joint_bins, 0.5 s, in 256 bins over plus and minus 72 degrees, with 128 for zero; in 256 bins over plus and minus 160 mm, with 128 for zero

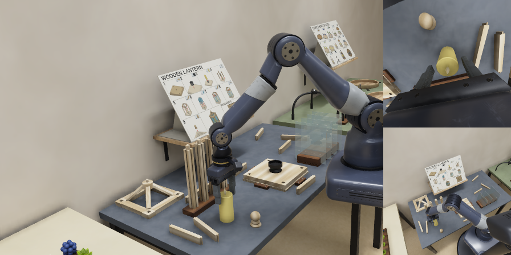R joints -34 53 80 0 47 46, 473 277 813, -1 0 -100, 21 98 0, 71. Torso joints 494. Base. Camera -58 1351 1462, 49 -82 -31, -87 -48 -9

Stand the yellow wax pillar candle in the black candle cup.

128 129 128 127 126 129 73 128 128 128 128
